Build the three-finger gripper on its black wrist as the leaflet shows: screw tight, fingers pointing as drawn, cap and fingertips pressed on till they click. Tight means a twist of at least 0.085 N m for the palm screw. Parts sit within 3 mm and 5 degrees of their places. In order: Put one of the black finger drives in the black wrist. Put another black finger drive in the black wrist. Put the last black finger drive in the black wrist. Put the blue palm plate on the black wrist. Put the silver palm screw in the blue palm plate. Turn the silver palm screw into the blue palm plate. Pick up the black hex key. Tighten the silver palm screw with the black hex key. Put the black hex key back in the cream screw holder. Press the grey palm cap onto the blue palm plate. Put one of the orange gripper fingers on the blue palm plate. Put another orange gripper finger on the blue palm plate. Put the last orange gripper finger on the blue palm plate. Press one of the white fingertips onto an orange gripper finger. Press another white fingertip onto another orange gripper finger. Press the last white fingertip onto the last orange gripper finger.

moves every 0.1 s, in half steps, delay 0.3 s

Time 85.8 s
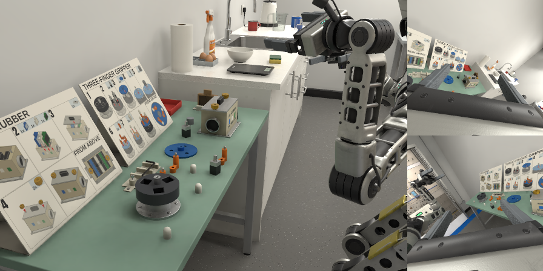C523 R602575578419507442445525580110e693620635 L546535477447507584576460551110e578603427

hold
L495512507498500499500
L489534517496498500500
L482558529492496499500
L475578540488496497500
L471590544486496498500
L470596548483494500460
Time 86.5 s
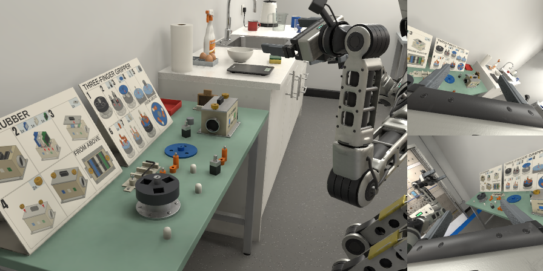C523 R602575578419507442445525580110e693620635 L544540479446509584575461553110e578606428

L470598548481494499460
L472598549479494498460
L470600548479492498481
L470598548479492498500e524538514
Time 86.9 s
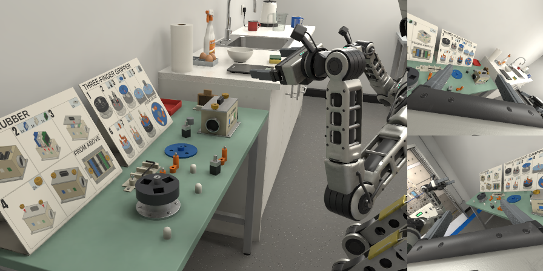C523 R602575578419507442445525580110e693620635 L538559489443518580573466560083e580618434

L472598549477492497500e521532513
L470598548477492497500
L470598548477492497500
L470598546479494498500
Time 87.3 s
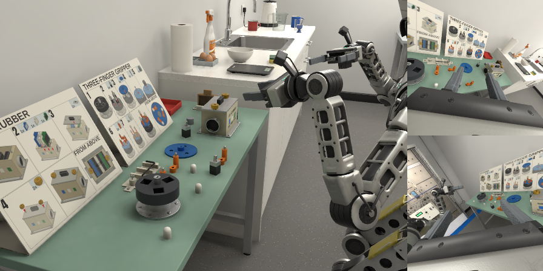C523 R602575578419507442445525580110e693620635 L532580499439531573569475568051e585628437

L470598546479494498500
L469598546479492498500
L469596544481492499500
L468594543483494500500
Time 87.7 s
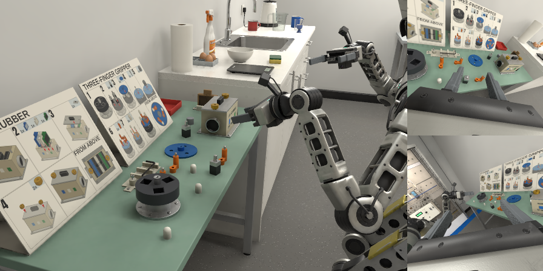C523 R602575578419507442445525580110e693620635 L525601510436543564565486575051e589632438

L470586537486496498500
L475572531490496498500
L481554520494496500500
L484540513496498500500
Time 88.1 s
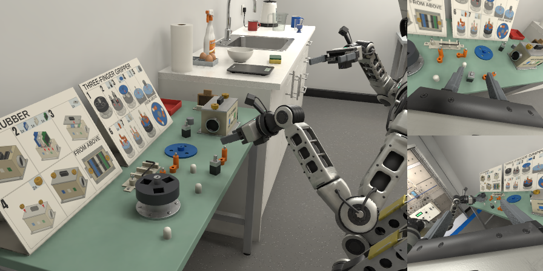C523 R602575578419507442445525580110e693620635 L519622519434552554561496579051e590636443

L491524507496498498500
L494510504
hold
L500500500
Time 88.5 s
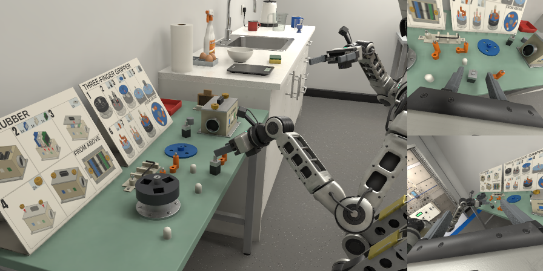C523 R602575578419507442445525580110e693620635 L515633523433555550560500580051e591639447

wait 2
L500502500
L494514504
L488526508500502500500
L483536510
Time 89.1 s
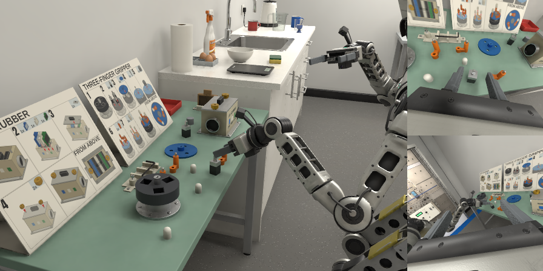C523 R602575578419507442445525580110e693620635 L514633524433555549559500581051e591639448

L482538512
L487532512
L490524509
L491520505
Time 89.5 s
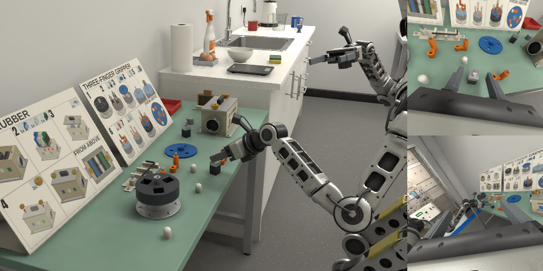C523 R602575578419507442445525580110e693620635 L512639525433555550560500580051e591640449

L494516504
L497508503
hold
hold
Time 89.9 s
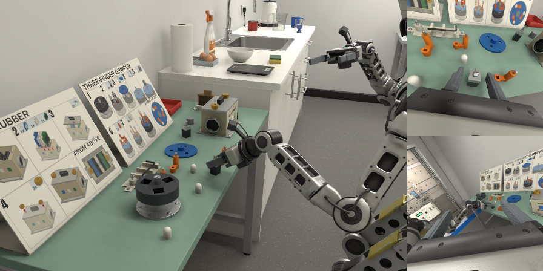C523 R602575578419507442445525580110e693620635 L509644527433555550560500580051e592642451

L500500500500500500460
L500500500500500500460
L500500500500500500461
hold
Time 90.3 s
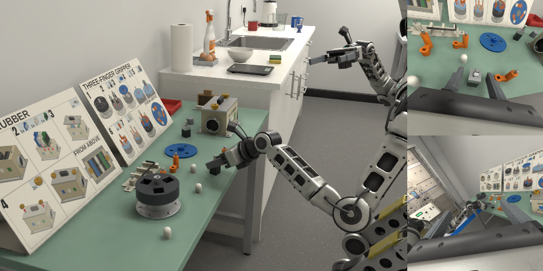C523 R602575578419507442445525580110e693620635 L509645527433555550560500580051e592642452

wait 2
L503488497
L509474493e498498499
L516458487
L523446481
L514430467500498500500
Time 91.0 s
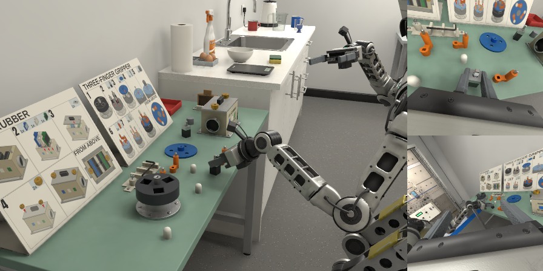C523 R602575578419507442445525580110e693620635 L509644527433555550560500580024e592642451

L496422455500494500500
L467430443500492500500
L441444437500490500500
L424456432500488500500
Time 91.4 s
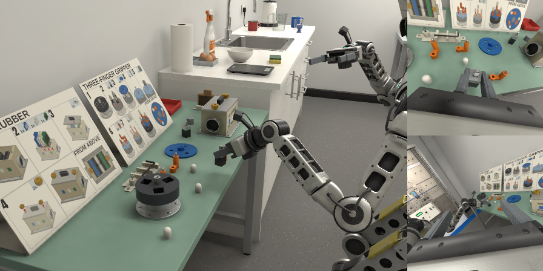C523 R602575578419507442445525580110e693620635 L513633523433555550559500580024e590639448

L417466434499486502500
L414474435499484502500
L412478434499484502500
L410482435500484500500e469472513
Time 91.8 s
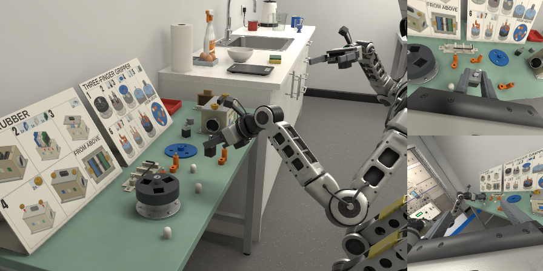C523 R602575578419507442445525580110e693620635 L502621510430556545554500584024e583632445

L409488437502486501500e468472520
L410498440499486502500
L416504440499486502500
L431516451499490502500
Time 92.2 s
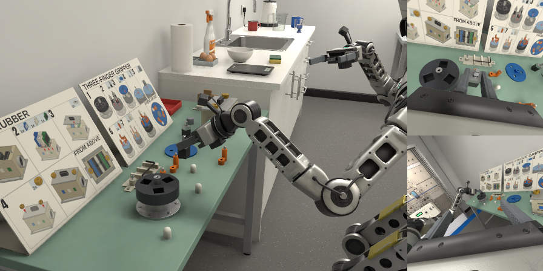C523 R602575578419507442445525580110e693621635 L483616496425556536544500590024e577625446

L448526464499492502500
L467532480
L482530491500496500500
L493520497
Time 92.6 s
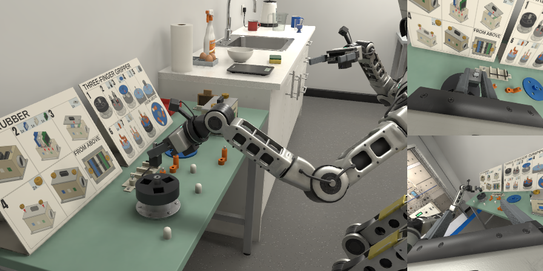C523 R602575578419507442445525580110e693620635 L466616484422555530536500593024e571618450

hold
hold
hold
L500510500498502499500
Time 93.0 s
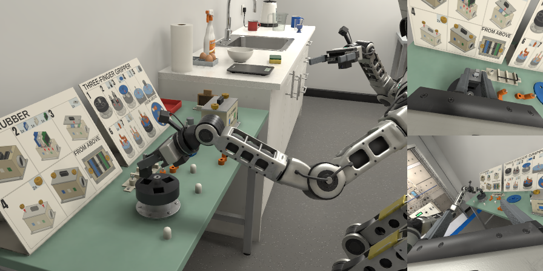C523 R602575578419507442445525580110e693620635 L461622481421555528533500594024e570618451

L500518500499502497500
L500518500
L500512500
L500510500
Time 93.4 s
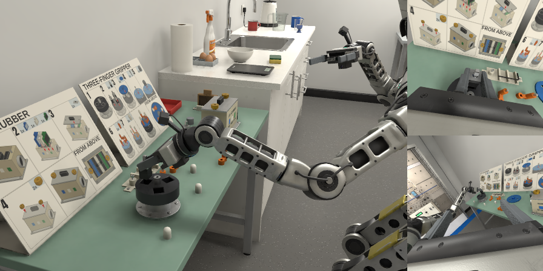C523 R602575578419507442445525580110e693620635 L461624481422556528534501594024e570618451

L500510500
L500514500
L500518500
L500520500
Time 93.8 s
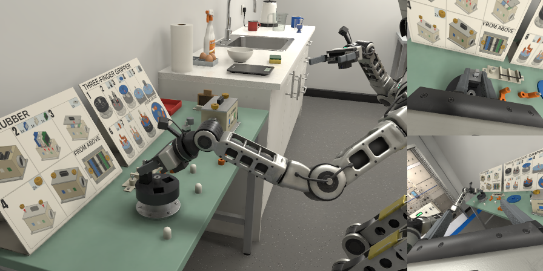C523 R602575578419507442445525580110e693620635 L461627481422556528534500594024e570619451

L500520500
L500518500
L500514500
L500508500
